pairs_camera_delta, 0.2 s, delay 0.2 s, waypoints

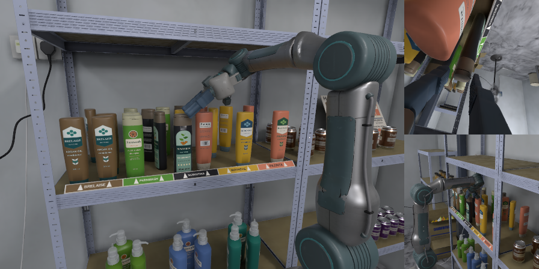R -43 -73 749, -73 68 -5, 27 22 -94, 45. Base. Camera 1333, 1 -98 -22

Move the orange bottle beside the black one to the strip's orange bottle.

position x=+77 y=-38 z=+39 rotation rx=-2.2 ry=-2.8 rz=+5.6 grip=+7 | base forward=+0 left=+1 turn_left=+0.0
